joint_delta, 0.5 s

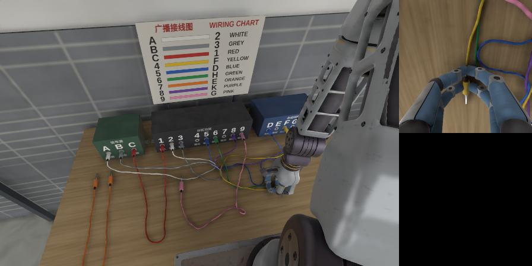R joints 30 40 144 -9 -3 -22, 510 -150 14, -2 2 -100, 100 2 -2, 0, tips 19 -2 146, 18 7 146, -18 12 145, -18 -10 145. Torso joints 486. Base. Head -10 47. Camera 251 176 637, 68 -12 -73, -17 -99 0

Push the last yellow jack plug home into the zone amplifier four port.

R469378511626616388500t500530479i500457468m500459473r500540472 B500500500
